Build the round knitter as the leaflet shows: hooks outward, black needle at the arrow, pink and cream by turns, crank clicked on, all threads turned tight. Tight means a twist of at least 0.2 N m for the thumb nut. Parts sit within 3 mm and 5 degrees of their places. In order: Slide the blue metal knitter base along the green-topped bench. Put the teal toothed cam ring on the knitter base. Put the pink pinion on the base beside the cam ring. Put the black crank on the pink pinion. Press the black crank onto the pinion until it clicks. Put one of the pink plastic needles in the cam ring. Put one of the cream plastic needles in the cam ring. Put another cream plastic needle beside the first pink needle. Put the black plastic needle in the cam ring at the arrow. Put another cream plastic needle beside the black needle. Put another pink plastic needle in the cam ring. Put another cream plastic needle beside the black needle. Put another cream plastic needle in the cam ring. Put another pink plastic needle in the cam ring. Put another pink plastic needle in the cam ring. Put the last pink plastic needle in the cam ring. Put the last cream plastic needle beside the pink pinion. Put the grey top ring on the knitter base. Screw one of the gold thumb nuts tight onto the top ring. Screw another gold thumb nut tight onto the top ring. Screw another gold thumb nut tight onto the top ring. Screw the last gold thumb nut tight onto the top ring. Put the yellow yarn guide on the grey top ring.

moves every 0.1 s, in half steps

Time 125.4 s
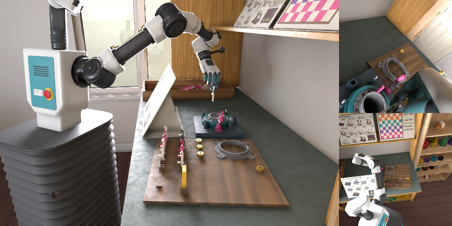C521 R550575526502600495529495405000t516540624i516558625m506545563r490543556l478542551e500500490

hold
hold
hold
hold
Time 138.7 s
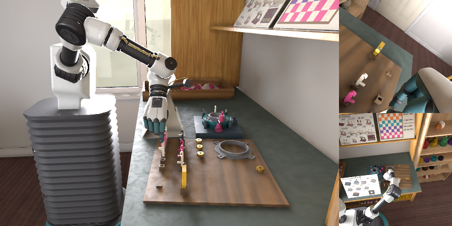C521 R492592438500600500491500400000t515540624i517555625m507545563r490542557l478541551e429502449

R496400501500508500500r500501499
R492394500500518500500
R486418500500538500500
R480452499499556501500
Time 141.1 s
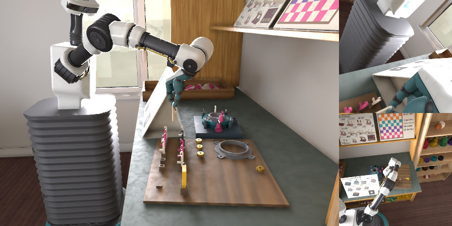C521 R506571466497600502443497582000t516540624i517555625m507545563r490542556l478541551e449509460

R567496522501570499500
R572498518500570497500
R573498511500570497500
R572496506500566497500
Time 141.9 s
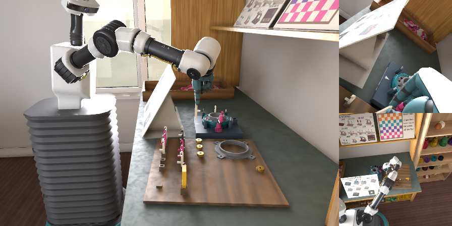C521 R526571469499600504505496600000t516540624i517555625m507545563r490542556l478541551e453513461

hold
R499498501
B500501501
B501508511
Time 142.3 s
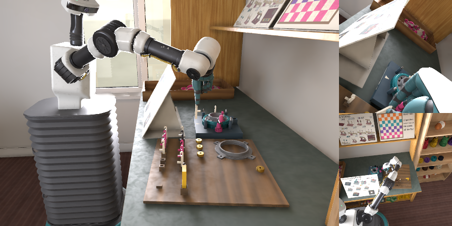C521 R526571469500600504505496600000t516540624i517555625m507545563r490542556l478541551e453513461

B502520528
B502531545
B502537553
B503534549
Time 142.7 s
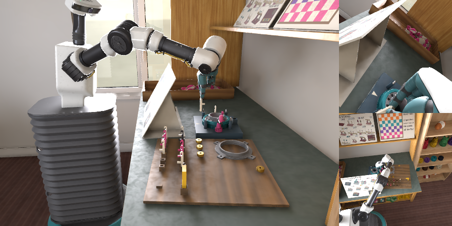C521 R535571497500600503494497600000t516540624i517555625m507545563r490542556l478541551e462512481

B503525534
B501510515
hold
hold
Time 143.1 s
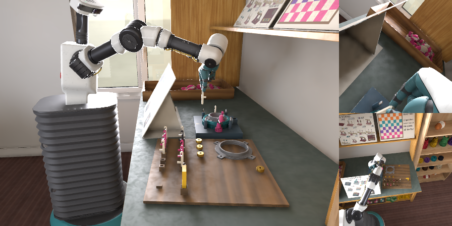C521 R538571513500600503488497599000t516540624i517555625m507545563r490542556l478541551e467513491

hold
hold
hold
hold
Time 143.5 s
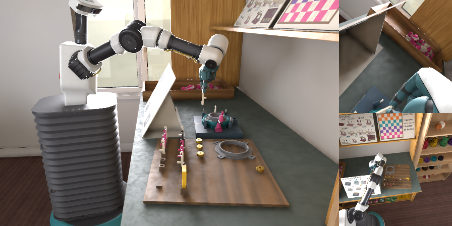C521 R538571512500600503488497599000t516540624i517555625m507545563r490542556l478541551e467513492

hold
hold
hold
hold
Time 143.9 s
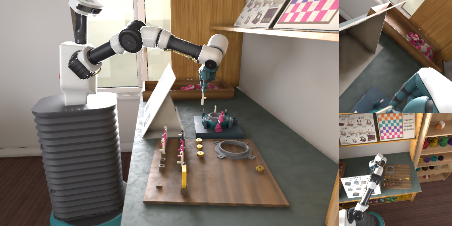C521 R538572512500600504488496599000t516540624i517555625m507545563r490542556l478541551e467513491

R522496504500524500500
R551496504500548500500
R572496500500564500500
R574496496502568499500
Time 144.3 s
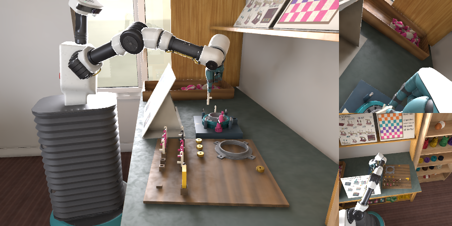C521 R544571512500600504507496600000t516540624i517555625m507545563r490542556l478541551e468515493

R577498490502570499500
R572504486501570497500t500510497
R558534486499556498500
R541560490501540497500
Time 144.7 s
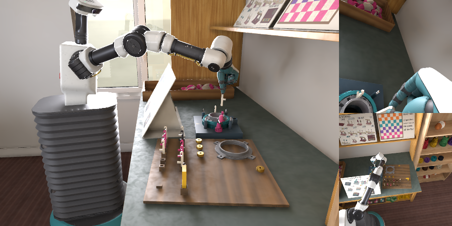C521 R560574510502600504553496585000t516540624i517555625m507545563r490542556l478541551e470518494

R520574494499522498500
R506562498
R498534501499502498500
R494512502
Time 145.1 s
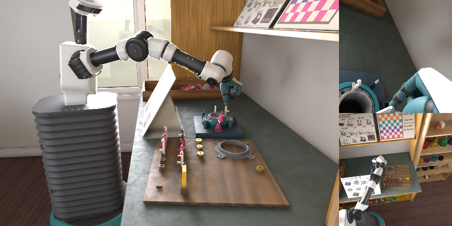C521 R563586509502600503561496579000t515540624i517555625m507545563r490542556l478541551e472522494

hold
hold
R497496502t502510496
R497498502
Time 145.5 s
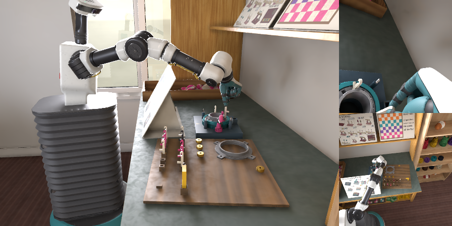C521 R563586508503600503561496579000t516540624i517555625m507545563r490542556l478541551e472522494

R494502506497496499500
R493506507496494498500
R494508506
R495508503
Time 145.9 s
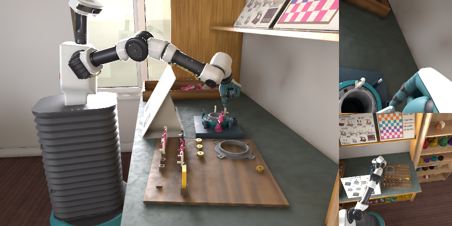C521 R563588509503600502559497581000t516540624i517555625m507545563r490542556l478541551e472522494

R497508502
R496508501
R496508501
R497508502
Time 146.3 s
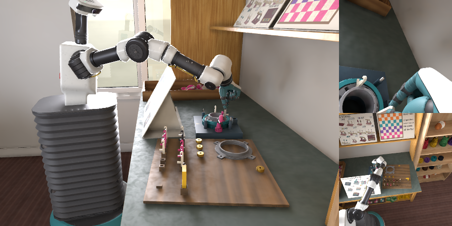C521 R563590509503600502559496581000t516540624i517555625m507545563r490542556l478541551e472523494

R497508502
R497508502
R497510502
R497510502
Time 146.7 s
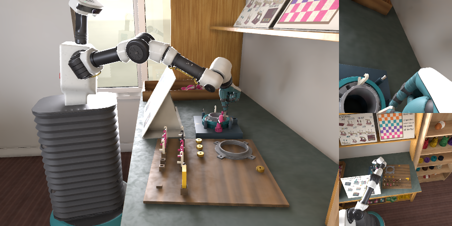C521 R563593509503600502559497581000t516540624i517555625m507545563r490542556l478541551e473524494

R497508502
R496506501
R494508502
R496506501
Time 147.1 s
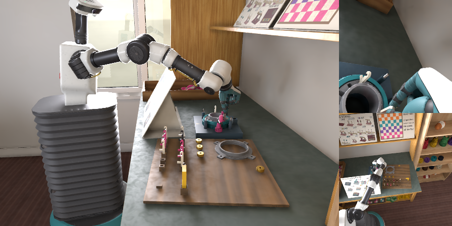C521 R563595509503600502559497581000t516540624i517555625m507545563r490542556l478541551e473525494

R497502502
hold
hold
hold
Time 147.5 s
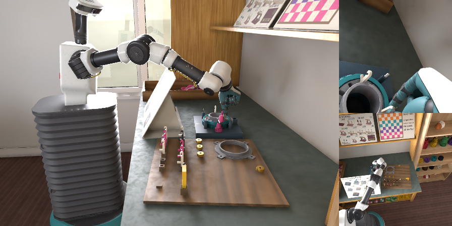C521 R563596509503600502559496581000t516540624i517555625m507545563r490542556l478541551e473525494

Rt502507498i501492498
Rt500503499i500497499
Rt500499500i500501500
Rt500497500i500503500
Rt500497500i500503500
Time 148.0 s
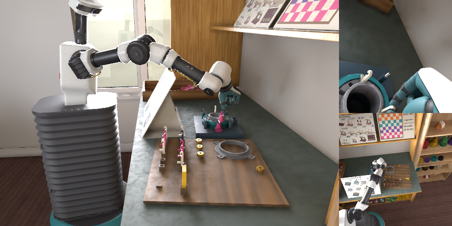C521 R563596509503600502559497581000t516538624i517557625m507545562r490542556l478541551e473525494

hold
hold
hold
R496492501
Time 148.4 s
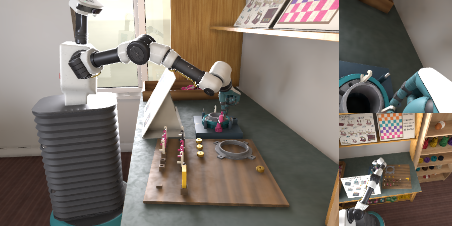C521 R563596509503600502559497581000t515537624i516558625m507545562r490542556l478541551e473525494

R496476501t501498500
R496460501
R497464502m500500501r500500501l500500501
Rt499499500i499501500m500499505r500500503l500500503
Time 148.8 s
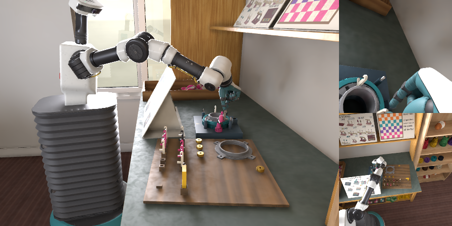C521 R563591509504600502559496581001t516535624i516558625m507545563r490542556l478541551e472523494

Rt499499501m500497506r500499503l500499503
Rt499499501i499501500m499499507r500498507l501498505
Ri500501500l500499503
Rt500499500m500500503r500500504l500500503
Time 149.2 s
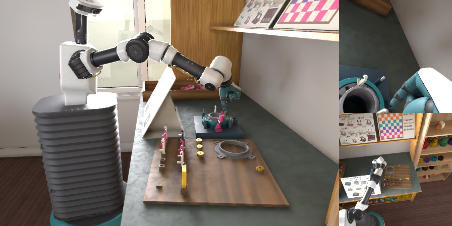C521 R563591509503600502559497581002t515534625i516560625m506543570r490540563l478540556e472523494

Rm500500502r500500502l500500502
R494494502m500500502r500500502
Rm500500502
R494494502m500501502l501500501
hold
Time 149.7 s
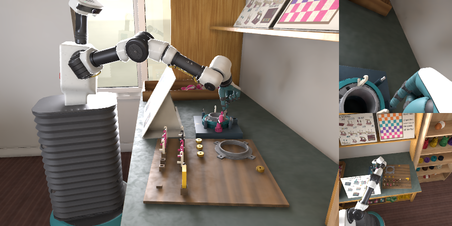C521 R562591509503600502559497581003t515533624i516560625m506543573r490540566l478540558e472523494

Rm500501501
R497496502l500499501
R491484497500498500500t499497500i499503500
R481464489500494500500
R458454473500488500500t500498500
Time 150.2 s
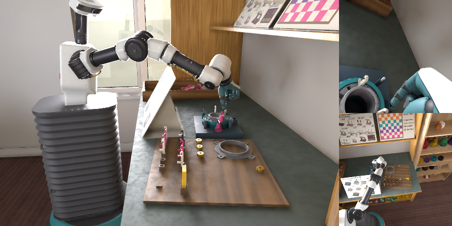C521 R561589508503600502557497582006t515531624i515562625m506544574r490540566l478539560e471521493

R429468451498480501500t500499500i500501500
R408486434498474501500
R401494424498470501500
R400496422499470503500
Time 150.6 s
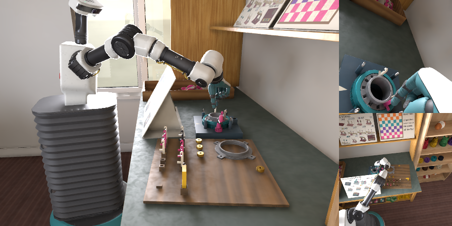C521 R549585499503600502546497588007t515530624i515563625m506544574r490540566l478539560e460517480

R400498422498470504500
R400498422498470504500
R400496422498470504500
R400498422498470504500
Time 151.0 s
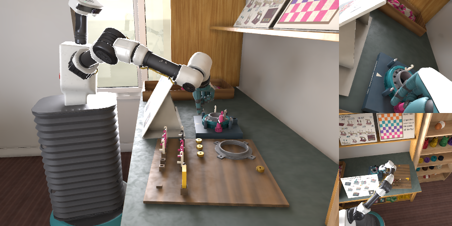C521 R528585481502600501526498597008t515530624i515563625m506544574r490540566l478539560e448520466

R402504421497472502500
R418528434497476502500
R447560461498484504500
R474576483
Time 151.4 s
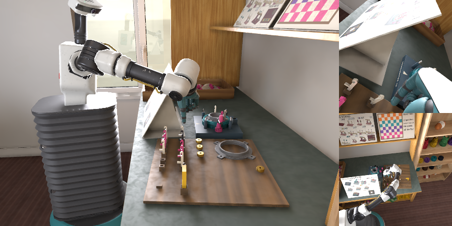C521 R513590469501600500510500599008t515530624i515563625m506544574r490540566l478539560e438529458

R489568495
R494544499
R494518502
hold
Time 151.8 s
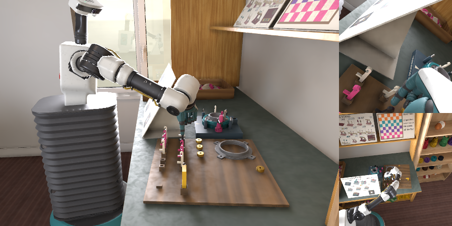C521 R512601468500600500509500600008t515530624i515563625m506544574r490540566l478539560e439532458

hold
R497496502
Rt500506500i500496500
hold
